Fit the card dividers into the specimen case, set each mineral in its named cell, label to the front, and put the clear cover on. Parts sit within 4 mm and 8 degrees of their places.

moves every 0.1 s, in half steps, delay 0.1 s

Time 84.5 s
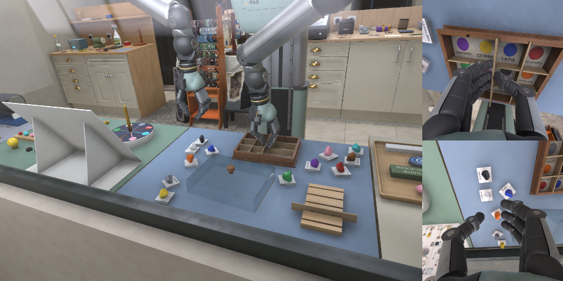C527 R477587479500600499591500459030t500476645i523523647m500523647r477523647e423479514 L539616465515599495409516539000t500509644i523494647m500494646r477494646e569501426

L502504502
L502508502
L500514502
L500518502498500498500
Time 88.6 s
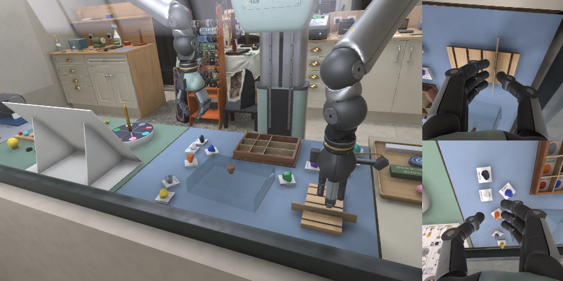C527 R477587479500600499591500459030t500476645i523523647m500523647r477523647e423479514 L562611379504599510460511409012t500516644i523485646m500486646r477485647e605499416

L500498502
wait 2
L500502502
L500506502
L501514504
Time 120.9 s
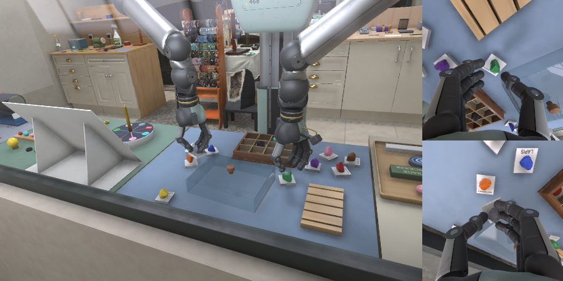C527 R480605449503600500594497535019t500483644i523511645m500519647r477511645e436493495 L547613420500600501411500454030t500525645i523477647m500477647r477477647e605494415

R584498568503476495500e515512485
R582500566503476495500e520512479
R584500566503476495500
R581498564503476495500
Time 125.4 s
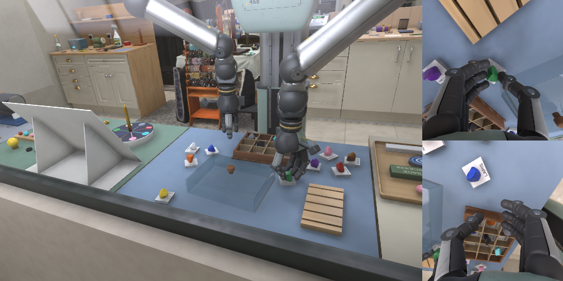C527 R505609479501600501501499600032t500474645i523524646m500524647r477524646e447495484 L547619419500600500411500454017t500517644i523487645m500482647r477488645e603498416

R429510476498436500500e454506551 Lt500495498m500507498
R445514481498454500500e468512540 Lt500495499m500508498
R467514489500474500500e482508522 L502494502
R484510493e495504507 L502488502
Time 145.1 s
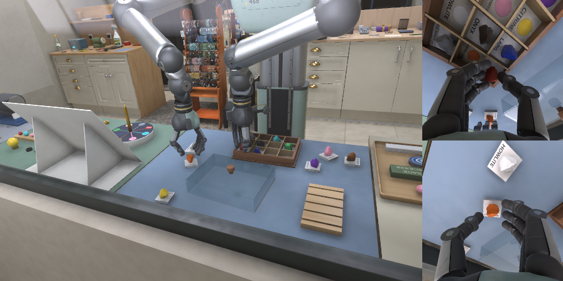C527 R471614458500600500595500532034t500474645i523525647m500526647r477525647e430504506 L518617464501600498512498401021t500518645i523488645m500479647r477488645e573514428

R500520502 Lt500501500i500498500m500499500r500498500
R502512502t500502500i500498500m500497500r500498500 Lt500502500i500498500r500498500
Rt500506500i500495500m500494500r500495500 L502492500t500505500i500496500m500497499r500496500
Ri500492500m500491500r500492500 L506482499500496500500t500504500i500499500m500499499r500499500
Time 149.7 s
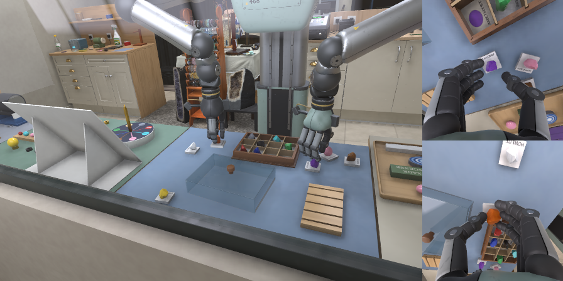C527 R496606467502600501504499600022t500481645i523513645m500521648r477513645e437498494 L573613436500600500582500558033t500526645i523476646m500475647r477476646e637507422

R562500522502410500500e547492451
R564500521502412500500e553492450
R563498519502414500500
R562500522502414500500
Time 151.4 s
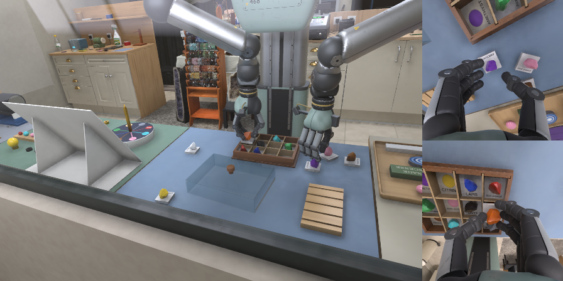C527 R524611475498600504404497526022t500481645i523513645m500521648r477513645e463499473 L573613436500600500582500558033t500526645i523476646m500475647r477476646e637507422

R500514502
R498514502
R498516502
R500512502
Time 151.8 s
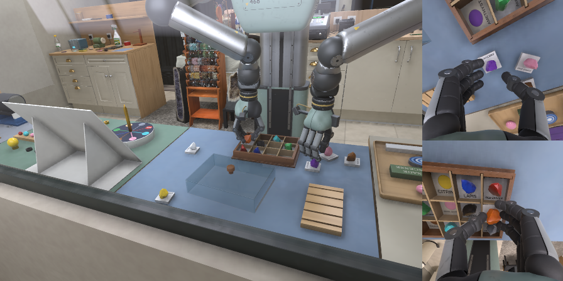C527 R524614476497600503404497526022t500481645i523513645m500521647r477513645e464502473 L573613436500600500582500558033t500526645i523476646m500475647r477476646e637507422

R498508502
R498502502
hold
hold
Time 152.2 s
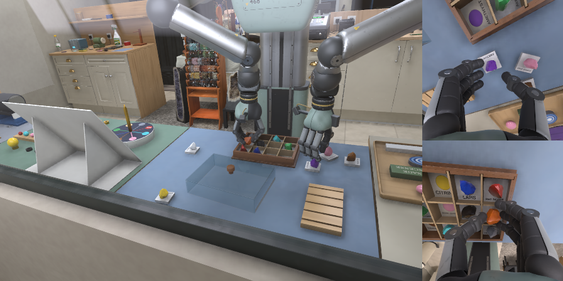C527 R524616475497600503404497526022t500481645i523513645m500521647r477513645e464503473 L573613436500600500582500558033t500526645i523476646m500475647r477476646e637507422

hold
hold
R498500502
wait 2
Rt500503499m500494498 L498504502
Rt500501500m500499500 L498510500
Rt500499500i500501500m500501500r500501500 L498520500
R499500504 L498526498
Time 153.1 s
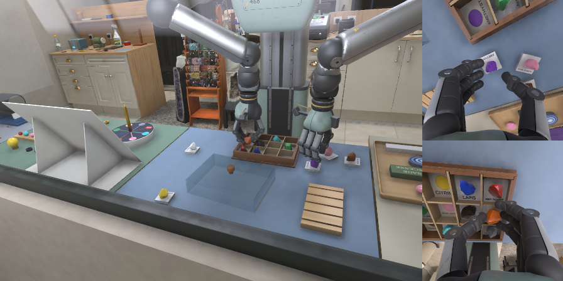C527 R524616475497600503404497526023t500480645i523513645m500522648r477513645e464503474 L573614436500600500582500558033t500526645i523476646m500475647r477476646e637508422

Rt500498500i500502500m500500499r500502500 L498528500500502500500
R498498502t500498500i500502500m500501500r500502500 L500524500
R498492502t500496500i500504500m500503500r500504500 L498516502
R498484502i500504500m500502500r500504500 L498510502t500499500i500501500m500502500r500501500
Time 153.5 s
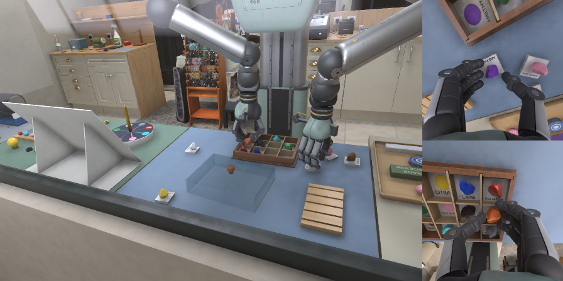C527 R524616476497600503404497526026t500479645i523514645m500523647r477514645e464503474 L573620435500600500582500557033t500526645i523476646m500475647r477476646e636511423

R488472503500502500500t500498500i500505500m500499499r500505500 Lt500495500i500505500m500506500r500505500
R475466505500504500500i500505501r500505501 Lt500492500i500508500m500509500r500508500
R450470507498510498500t500498500i500506501m500500499r500506501 Lt500490500i500505500m500505500r500510500
R426476510498516498500 Lt500495500i500505500m500506500r500504500
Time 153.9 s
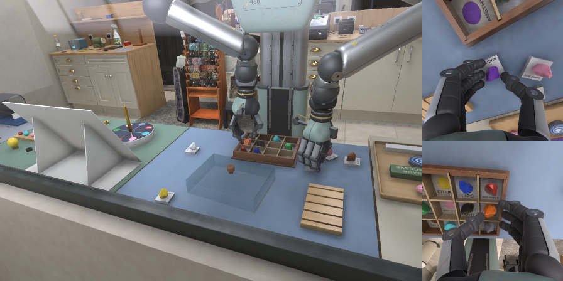C527 R521610476497600503404496528029t500476645i523519646m500523647r477519646e461499474 L573622435500600500582500557025t500523645i523480646m500480647r477480646e635512423

R404486510498520498500e414468557 Lt500499500i500502500m500502499
R390496513498520498500 Lt500497499m500504499
R386500514498522498500e402494597 Lt500493497i500502499m500505498r500501499
R393502515498520498500e408508607 Lt500491497i500503499m500506498r500503499
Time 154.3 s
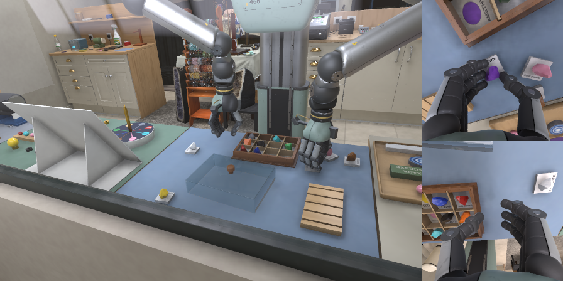C527 R501607477499600501409498541032t500475645i523523646m500524646r477523646e443493487 L573621435500600500582500557022t500520645i523484646m500481647r477484646e635512423

R402508513498516498500e432504594
R416514510498512498500e454508579 Lm500508497
R434518508e467518566 L502494502i500502500m500509498r500502500
R452518506500502500500e481518545 L502488502
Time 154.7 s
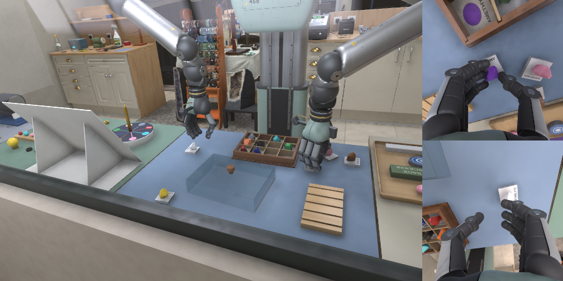C527 R480609479500600500415500552032t500475645i523523646m500524646r477523646e427494508 L573621436500600500582500557020t500518645i523486646m500480647r477486645e635512423

R470514504 L500482500
R482508502 L502478502t500493498m500510497
R492502502 L502480502
L500486502
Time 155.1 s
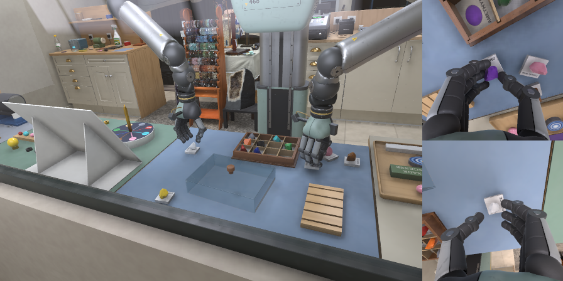C527 R472612480501600500415501553032t500475645i523523646m500524646r477523646e423496515 L573618435500600500582500557020t500518645i523488646m500480648r477488646e636510423

hold
hold
hold
hold
hold
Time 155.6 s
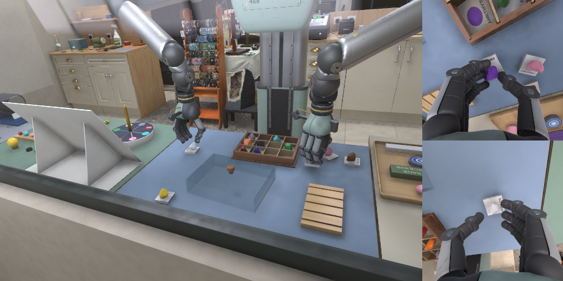C527 R472613480500600500415500553032t500475645i523523646m500524646r477523646e423496515 L573617435500600500582500557020t500518645i523488646m500480648r477488646e636510422

R502498502 Li500501500m500511497r500501500
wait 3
L500490502
L498484502500506500500
L491480506498520500500
L484478512498536500500e479484488
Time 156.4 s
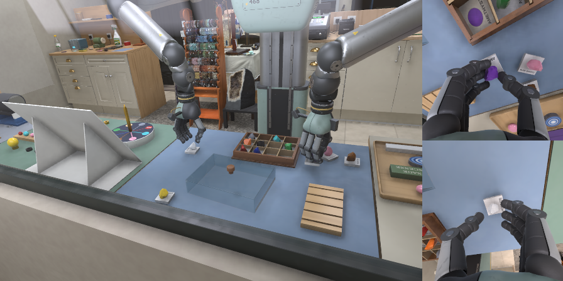C527 R472612480500600500415500553032t500475645i523523646m500524646r477523646e423496515 L572615435500600500583500556020t500518645i523488646m500480648r477489645e637509422

L475482518500556502500e466484487
L466488522500574502500
L460494525498586502500
L459496527498592502500
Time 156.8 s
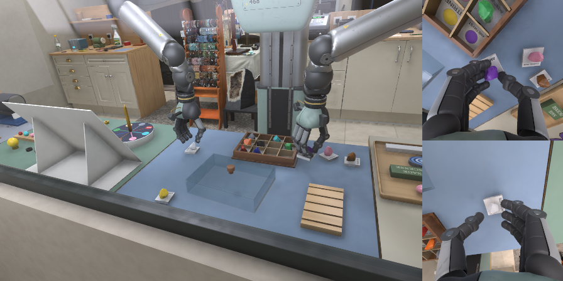C527 R472612480500600500415500553032t500475645i523523646m500524646r477523646e423496515 L567612439499600500598501518020t500518645i523488646m500480648r477489645e630506420

L459498527500592502500e443494490
R502498502 L459498527500592502500e441490490
L462498522500584502500e447492493
L468500521500574502500e454496495
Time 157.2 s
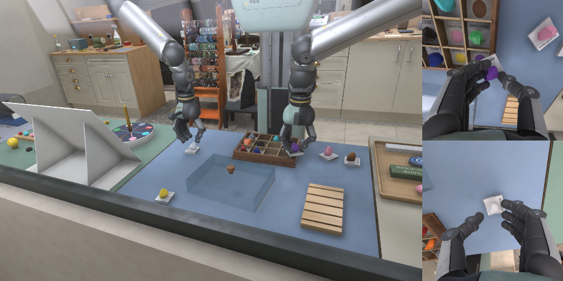C527 R472612480500600500415500553032t500475645i523523646m500524646r477523646e423496515 L557611444498600501587502451020t500518645i523488646m500480648r477489645e619505417

L477498515500554502500e465496497
L486498511500532502500e477496499
L495498505500516500500e488500501
hold
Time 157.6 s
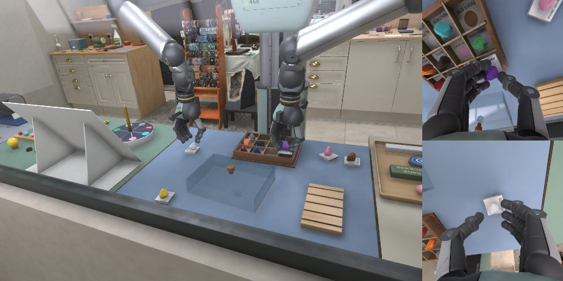C527 R472613480500600500415501553032t500475645i523523646m500524646r477523646e423497515 L552611447499600503559503420020t500518645i523488646m500480648r477489645e611504417

hold
hold
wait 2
L502500502
L502504502
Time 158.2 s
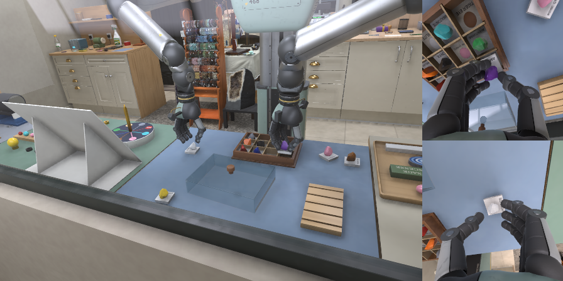C527 R472612480500600500415500553032t500475645i523523646m500524646r477523646e423496515 L551611447499600503558503418020t500518645i523488646m500480648r477489645e610505417

L502508502
L503510503m500512496
L503510503
L502510502
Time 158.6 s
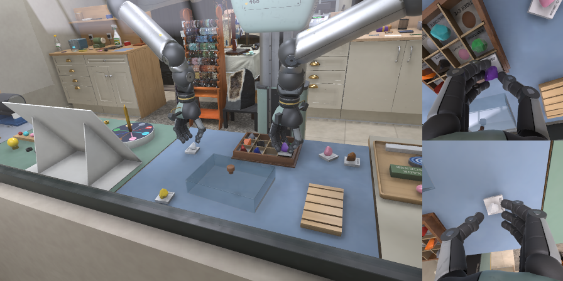C527 R472612480500600500415500553032t500475645i523523646m500524646r477523646e423496515 L552613447499600503558503418020t500518645i523488646m500480648r477489645e610506417

L500512502498500498500
L500512502495500497500
L500508502495500497500
L500504502
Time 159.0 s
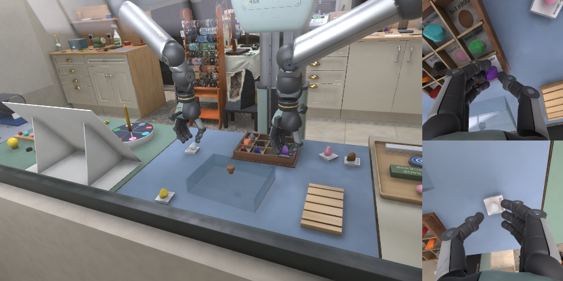C527 R472612480500600500415500553032t500475645i523523646m500524646r477523646e423496515 L552616447501600500558500418020t500518645i523488646m500480647r477489645e609508417

L501502504
hold
hold
R500500502500494500500t500498500i500502500m500502500r500502500 L502500502500500500500t500494498m500509497
